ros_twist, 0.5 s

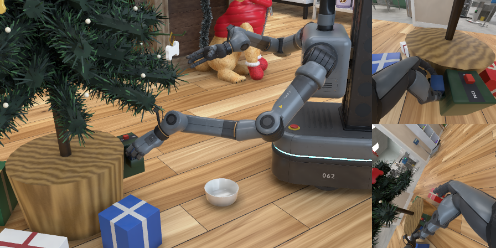R 573 -45 492, 40 91 -14, 86 -42 -29, 96, tips 17 -13 122, 29 106 124, 6 107 125, -18 107 121. L 756 380 227, 54 -39 -75, -50 -86 8, 23, tips 14 -19 123, 26 -74 125, 6 -44 71, -13 -40 63. Camera 200 1793 1030, 22 -88 -42, -97 -22 -4

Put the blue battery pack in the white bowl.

right_twist: {linear: {x: 0.000, y: 0.000, z: 0.000}, angular: {x: 0.00, y: 0.00, z: 0.00}}
right_gripper: {position: 0.096}
right_thumb: {thumb_x: 0.000, thumb_y: 0.000, thumb_z: 0.000}
right_index: {index_x: 0.000, index_y: 0.000, index_z: 0.000}
right_middle: {middle_x: 0.000, middle_y: 0.000, middle_z: 0.000}
right_ring: {ring_x: 0.000, ring_y: 0.000, ring_z: 0.000}
left_twist: {linear: {x: -0.001, y: 0.001, z: 0.072}, angular: {x: 0.00, y: 0.00, z: 0.00}}
left_gripper: {position: 0.008}
left_thumb: {thumb_x: 0.005, thumb_y: 0.000, thumb_z: -0.001}
left_index: {index_x: 0.000, index_y: 0.000, index_z: 0.000}
left_middle: {middle_x: 0.000, middle_y: 0.000, middle_z: -0.009}
left_ring: {ring_x: 0.000, ring_y: -0.002, ring_z: -0.007}
